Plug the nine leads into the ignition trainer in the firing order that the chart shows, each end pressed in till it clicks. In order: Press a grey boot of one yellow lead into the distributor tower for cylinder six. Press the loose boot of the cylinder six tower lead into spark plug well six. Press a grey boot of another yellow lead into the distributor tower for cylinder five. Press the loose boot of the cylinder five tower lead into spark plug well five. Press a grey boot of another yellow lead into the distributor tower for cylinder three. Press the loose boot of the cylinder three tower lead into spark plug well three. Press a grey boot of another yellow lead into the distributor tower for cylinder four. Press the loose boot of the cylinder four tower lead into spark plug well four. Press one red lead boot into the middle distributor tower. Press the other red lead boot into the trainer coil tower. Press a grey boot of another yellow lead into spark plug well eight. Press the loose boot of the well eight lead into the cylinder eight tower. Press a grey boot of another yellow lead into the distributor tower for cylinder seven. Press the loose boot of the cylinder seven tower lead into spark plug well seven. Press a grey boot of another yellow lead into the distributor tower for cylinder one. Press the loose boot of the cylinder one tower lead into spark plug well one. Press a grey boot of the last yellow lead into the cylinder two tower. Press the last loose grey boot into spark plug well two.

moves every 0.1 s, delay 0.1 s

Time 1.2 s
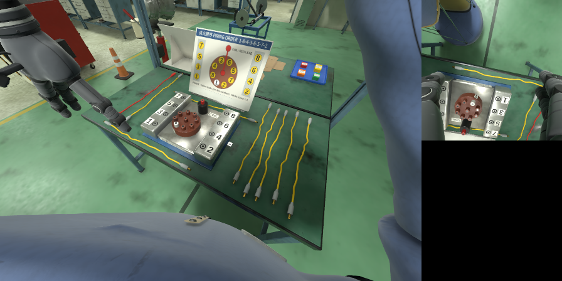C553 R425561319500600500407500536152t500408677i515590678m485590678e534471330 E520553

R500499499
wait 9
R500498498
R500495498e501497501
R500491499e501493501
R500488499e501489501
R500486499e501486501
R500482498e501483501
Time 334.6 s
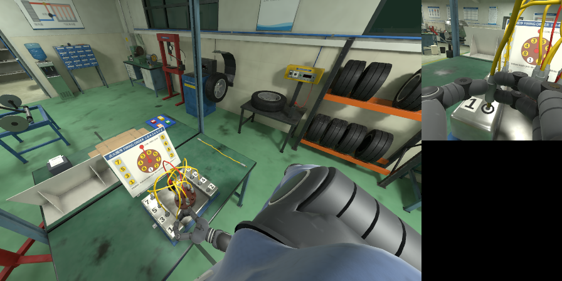C540 R455698327409507542541497591007t500484658i515512660m485514660e608643355 E460539

R490506503
hold
hold
hold
hold
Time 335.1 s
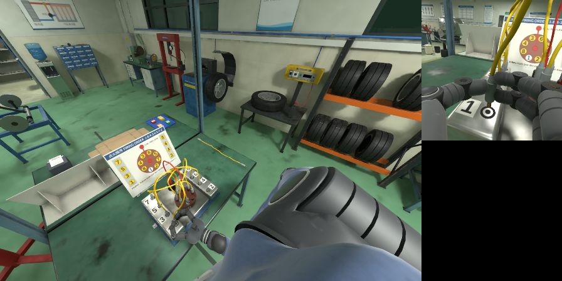C540 R451700328410507544543496590007t500484658i515512660m485514660e603648353 E460539

hold
hold
R499500499
hold
hold
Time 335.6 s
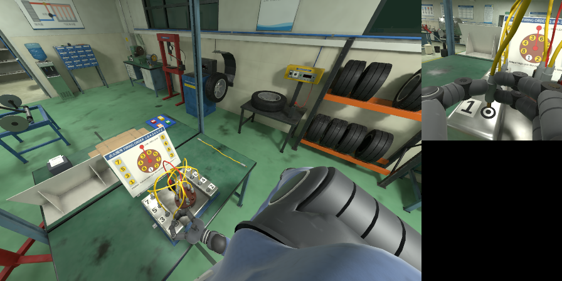C540 R451701328410508544544496590007t500484658i515512660m485514660e603648353 E460539

hold
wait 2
R501500499
R501502498501500500500
R501504498
R500505498e498500502
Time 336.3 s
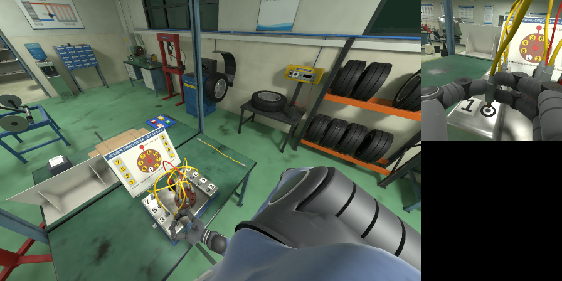C540 R451701328410507544544496590007t500484658i515512660m485514660e603649352 E460539

R500505499
R500504499
hold
hold
hold
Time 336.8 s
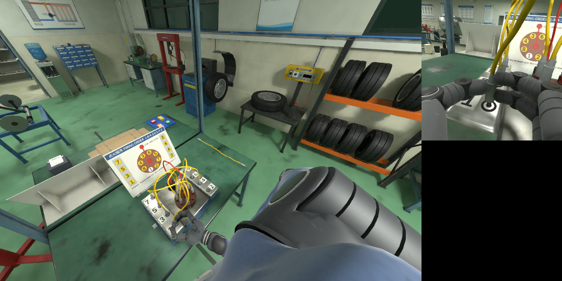C540 R452704328410507544544496590007t500484658i515512660m485514660e602649352 E460539

R500503499
R500507499
R500509499
R500509498
R500508498
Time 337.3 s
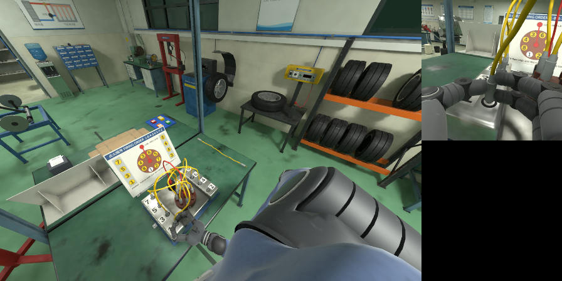C540 R451707329410507544544496590007t500484658i515512659m485514660e602651352 E460539

R500508499
hold
hold
R500500499
R500496499501500499500
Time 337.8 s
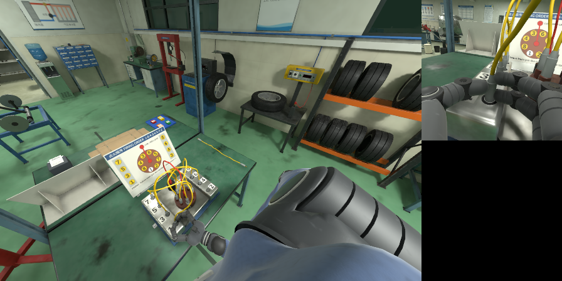C540 R451707329410507544544496590007t500484658i515512660m485514660e602651352 E460539

hold
hold
R500496498
R500496498500500500500
hold
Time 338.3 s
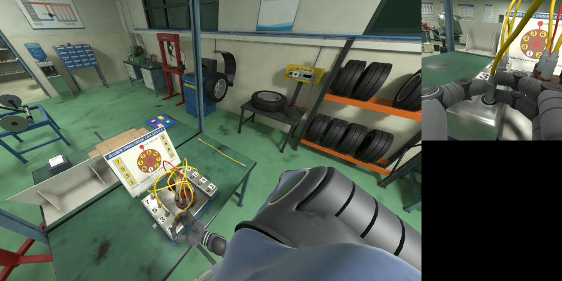C540 R452707328410508544544495590007t500484658i515512660m485514660e602651351 E460539

R500499498
hold
hold
hold
R500499499
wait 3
Rt500519488i500485492m500483491
Rt500515490i500488493m500487492
Rt500505496i500499497m500497496
Rt500494500i500509500m500507499
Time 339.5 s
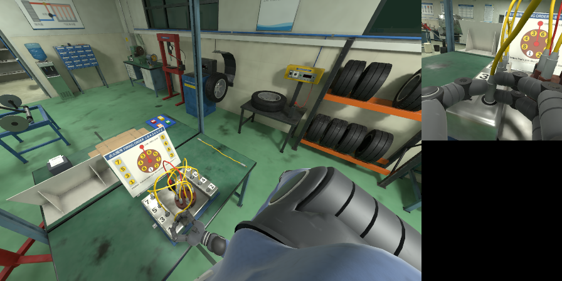C540 R451707328410508544544495590007t500484658i515512660m485514660e602651351 E460539

Rt500492502i500511501m500509500
Rt500491502i500511502m500509501
Rt500495500i500505501m500505501
Rt500499499m500501500
hold
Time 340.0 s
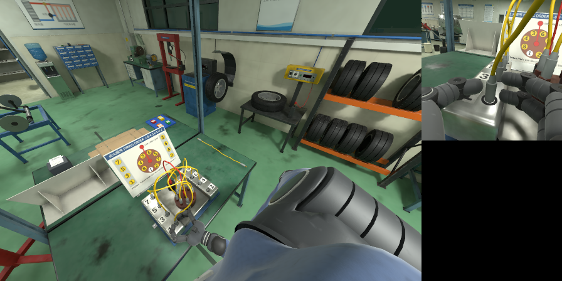C540 R451707328410508544544495590026t500475659i515524660m485523660e602651351 E460539

R507497495
R517494491
R529491487498498499500
R538489486495494496500e533464513
R541491494494491494500e536447523
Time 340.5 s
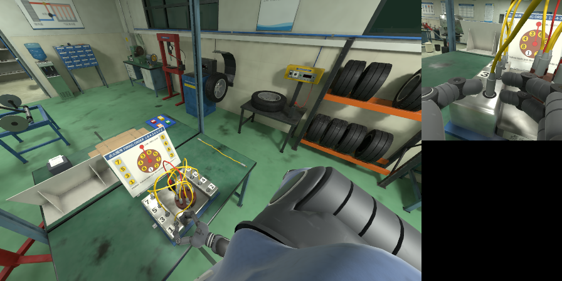C540 R459705325410509543543496590026t500475659i515524660m485523660e608647350 E460539

R540498506493489492500e536436527
R539502515492489492500i500499500e535430527
R540504522492488491500
R540504527493488490500
R538501533494489489500
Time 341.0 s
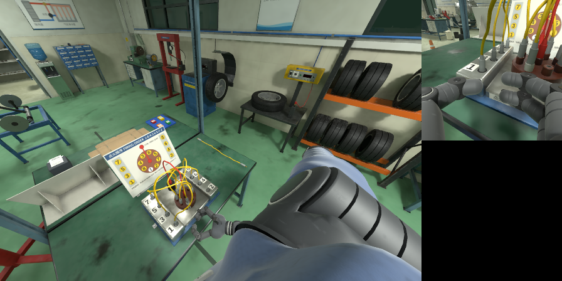C540 R481705329407527524526504597025t500475659i515523660m485523660e626615362 E460539

R536498538495490488500
R534495541496491488500
R531493543496492488500
R529491545496493488500
R526490545497494488500
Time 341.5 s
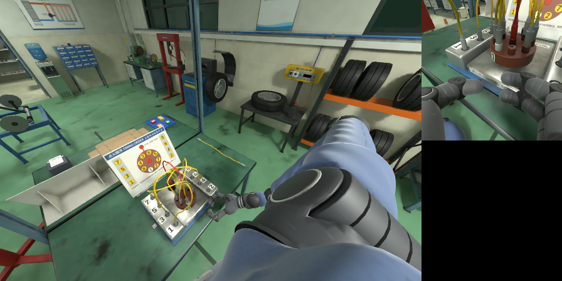C540 R501704351413549504510510599025t500475659i515523660m485523660e642572364 E460539

R525489545498496487500
R524489546499497487500
R522489548499497487500
R517489548499498487500
R512490550500499487500
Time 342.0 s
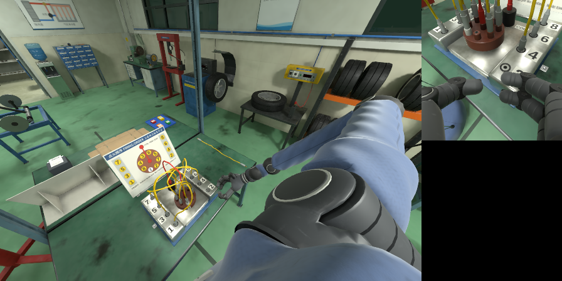C540 R515700376426567497507512599025t500475659i515523660m485523660e648556359 E460539

R507493551501500486500
R501495552501501486500
R495496552500502486500
R488498551500503485500
R482500550501503485500
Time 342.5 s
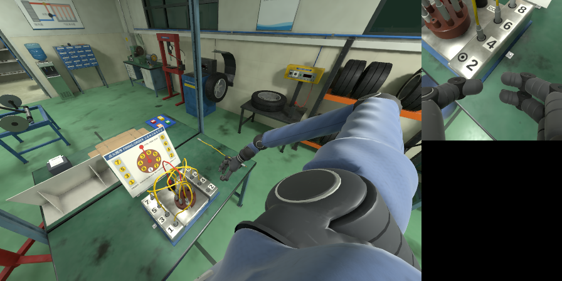C540 R518698402441581498511511599025t500475659i515523660m485523660e645559362 E460539

R476502547501504485500e463529532
R471504545501504485500e455529536
R465505546500505485500
R463506543500505486500
R464507540500504486500
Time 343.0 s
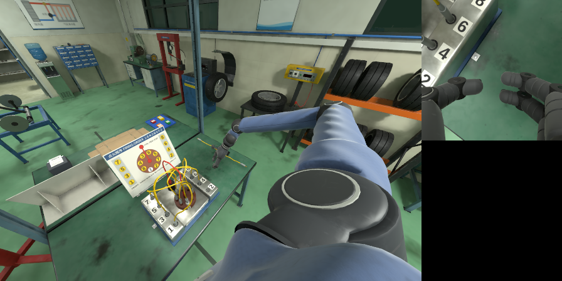C540 R506700427463593500520508598025t500475659i515523660m485523660e625574379 E460539

R464508540500504486500
R464510539500505486500e423521534
R466512537499505485500e417518531
R471517529498505484500e417516525
R480524518498505484500
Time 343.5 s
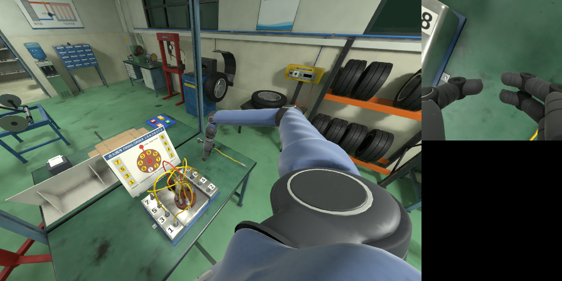C540 R490706449487599499530505595025t500475659i515523660m485523660e589586396 E460539

R489524508500504489500
R495520501501502495500
R499511498
R500503498501500499500
hold
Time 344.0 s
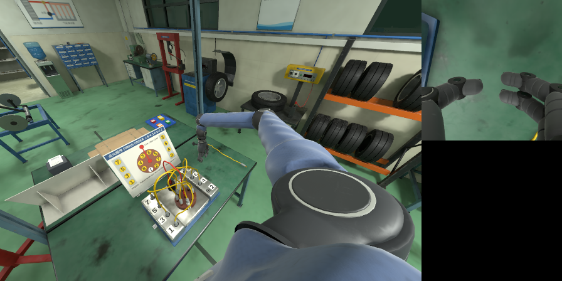C540 R486718454502600496536503593025t500475659i515523660m485523660e568592400 E460539

hold
B500500499
B500500490
B500500475
B500501460
